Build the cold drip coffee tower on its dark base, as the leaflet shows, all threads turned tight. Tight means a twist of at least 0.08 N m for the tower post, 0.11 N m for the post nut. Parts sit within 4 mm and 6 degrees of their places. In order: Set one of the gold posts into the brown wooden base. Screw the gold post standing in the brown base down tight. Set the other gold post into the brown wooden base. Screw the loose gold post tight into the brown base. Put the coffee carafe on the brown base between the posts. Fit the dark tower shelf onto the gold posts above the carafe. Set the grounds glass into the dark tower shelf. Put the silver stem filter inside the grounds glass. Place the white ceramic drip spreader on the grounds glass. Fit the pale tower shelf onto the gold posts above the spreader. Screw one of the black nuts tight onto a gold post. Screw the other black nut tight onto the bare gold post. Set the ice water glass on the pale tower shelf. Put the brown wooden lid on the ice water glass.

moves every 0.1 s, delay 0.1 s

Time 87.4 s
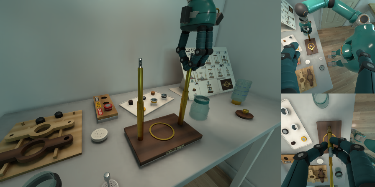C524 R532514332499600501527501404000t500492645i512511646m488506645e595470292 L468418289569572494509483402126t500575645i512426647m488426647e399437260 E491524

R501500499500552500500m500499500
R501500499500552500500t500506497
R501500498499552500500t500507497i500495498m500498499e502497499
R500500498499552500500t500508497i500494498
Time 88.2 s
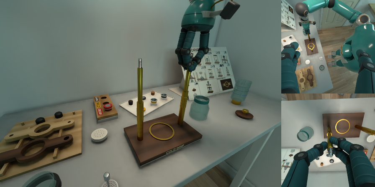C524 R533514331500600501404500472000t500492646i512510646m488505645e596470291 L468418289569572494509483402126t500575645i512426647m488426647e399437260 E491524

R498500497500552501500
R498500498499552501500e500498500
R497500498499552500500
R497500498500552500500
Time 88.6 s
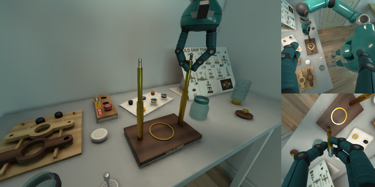C524 R533514330499600500412499548000t500492646i512510646m488505645e596470291 L468418289569572494509483402126t500575645i512426647m488426647e399437260 E491524

R496500499500552500500
R496500499500552501500
R496500500500552501500
R496500500500552500500e499498501
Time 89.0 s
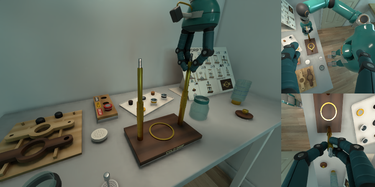C524 R533514330499600500472499596000t500492646i512510646m488505645e596471291 L468418289569572494509483402126t500575645i512426647m488426647e399437260 E491524

R496500501500552500500e499497501
R496500501501552500500
R497499502501552500500
R497500502500552501500
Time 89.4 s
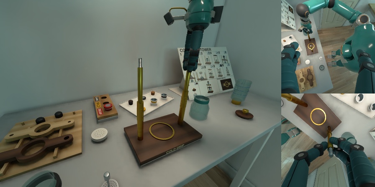C524 R532514330500600501548499588000t500492646i512510646m488505645e596470292 L468418289569572494509483402126t500575645i512426647m488426647e399437261 E491524

R497500503500552501500
R498500503500552500500
R499500503500552500500m500497499e499498501
R499500503500552500500t500503498i500497499m500500499
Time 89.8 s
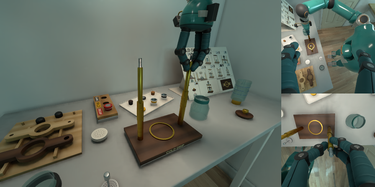C524 R531514330499600500596501529000t500493645i512511646m488506645e595470292 L468418289569572494509483402126t500575645i512426647m488426647e399437261 E491524

R500500502500545500500t500496499i500502499m500506500
R500500501500508500500t500491500i500505500m500510501
R500500499500468500500t500491500i500505500m500509501
R501500499501450500500i500505501m500508502
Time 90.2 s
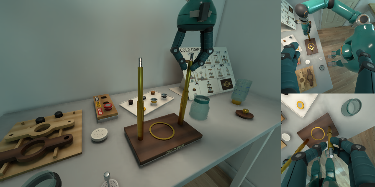C524 R531514331499600500599501515012t500485645i512514646m488514646e595470292 L468417289569572494509483402126t500575645i512426647m488426647e399436261 E491524

R501500499501446500500i500502500
R501500499500446500500m500501500e502496499
R501500498500446500500
R501500499500445500500
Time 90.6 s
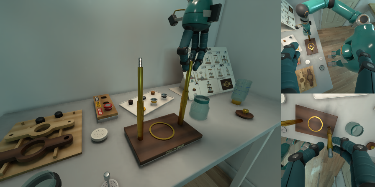C524 R531514330499600501565500576017t500483645i512516646m488517647e595470292 L468417289569572494509483402126t500575645i512426647m488426647e399437261 E491524

R501500499500445500500m500499500
R502500500500446500500
R502500500500446500500
R502500501500446500500
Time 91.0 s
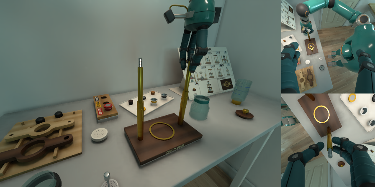C524 R532514330499600501479499598017t500483645i512516646m488516647e596470291 L468418289569572494509483402126t500575645i512426647m488426647e399437261 E491524

R501500501501446500500e501497499
R501500501501445500500
R501499501500445500500
R501501501500446500500
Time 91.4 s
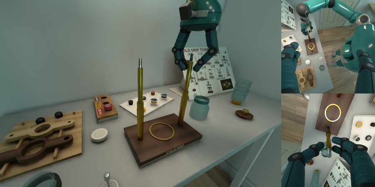C524 R533514330499600501414499551017t500483645i512516646m488516647e596470291 L468418289569572494509483402126t500575645i512426647m488426647e399437261 E491524

R500500502500446500500
R500500502500446500500
R500500501500445500500e500497500
R500500501501445500500
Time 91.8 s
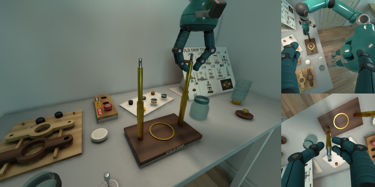C524 R533514331499600500404499472017t500483645i512516646m488516647e596470291 L468418289569572494509483402126t500575645i512426647m488426647e399437260 E491524

R499499502501446500500
R499500501500446500500
R499500501500445500500
R498500501501446500500
